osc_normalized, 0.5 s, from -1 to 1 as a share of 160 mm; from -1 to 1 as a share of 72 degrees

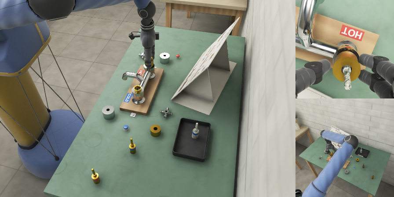R 760 3 118, 1 1 -100, -16 99 0, 47, tips 0 -36 177, 15 33 178, -15 34 178. Base. Camera 977 -978 894, -16 68 -72, 98 20 -3

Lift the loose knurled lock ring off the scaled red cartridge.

[-0.016, 0.000, -0.001, 0.006, 0.003, -0.719, 0.38, 0.000, 0.000, 0.000, 0.000, 0.000, 0.000, 0.000, 0.000, 0.000, 0.000, 0.000, 0.000]
